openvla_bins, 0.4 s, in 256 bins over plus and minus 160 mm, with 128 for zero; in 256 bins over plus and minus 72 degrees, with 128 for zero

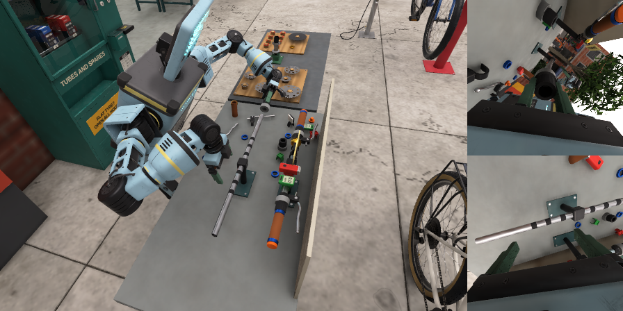R -32 40 973, 25 57 78, 27 -82 51, 110. L 169 -271 1422, -29 81 -52, 27 -45 -85, 35. Base. Camera 987, -6 -69 -72

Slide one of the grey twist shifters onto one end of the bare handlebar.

128 128 128 128 128 128 255 106 133 121 117 117 137 59 128 128 128
